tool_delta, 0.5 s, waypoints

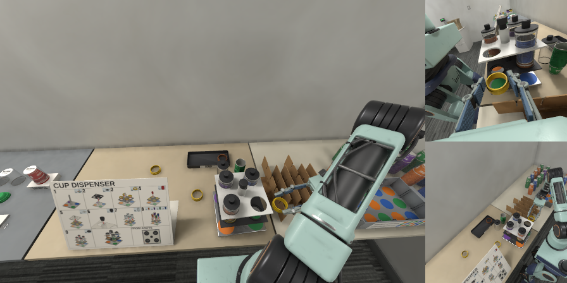R 283 624 300, -90 42 -14, -16 0 99, 58. Base. Camera 773, 0 69 72, 100 0 0

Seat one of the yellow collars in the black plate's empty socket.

R506501565500499500495 B500500500
